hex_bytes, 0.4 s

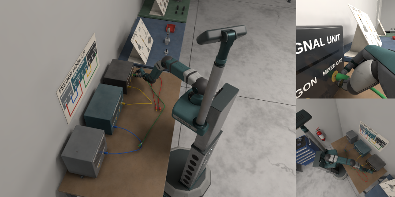R -69 1528 1640, -72 65 23, 7 -25 96, 2, tips 12 36 123, 17 61 125, 7 45 62. Base. Camera 2438, 3 75 66, 100 -4 0

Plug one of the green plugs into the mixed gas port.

83B7DE83B7787CB665FFF81180F7F5800800800800800800800800800
